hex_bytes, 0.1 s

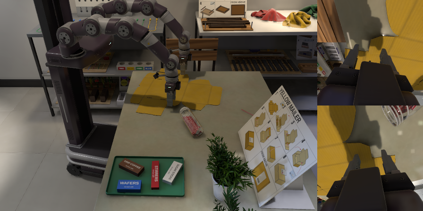R 45 829 1253, -1 100 -3, -27 -3 -96, 60. L 138 829 1602, 0 100 4, -26 4 -97, 60. Base. Camera 1628, -2 57 82, 100 3 0

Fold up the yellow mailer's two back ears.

7FF83580D8317F08005C97F77D48027CD7FD8055C9800800800
